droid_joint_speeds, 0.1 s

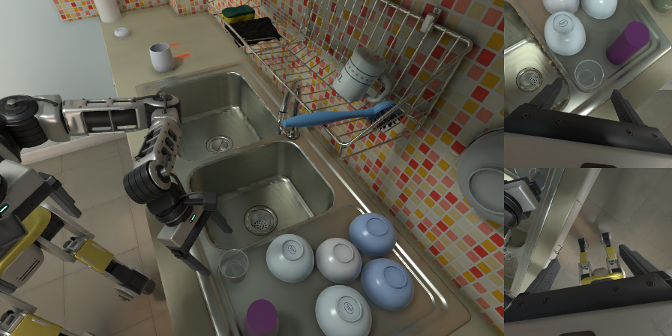R joints 129 12 -90 91 -52 97 -99, 341 12 1151, 0 0 -100, 0 -100 0, 110. L joints 75 42 -68 109 55 -89 58, 528 159 970, 53 -2 -85, -4 -100 0, 90. Torso joints 376. Camera 688 -42 1524, -23 60 -76, 94 35 -1

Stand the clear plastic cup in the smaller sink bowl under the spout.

[-0.01, -0.01, -0.01, -0.02, 0.00, 0.00, -0.01, 0.00, -0.20, -0.10, -0.10, -0.30, -0.23, 0.28, -0.12, 0.18, -0.001]
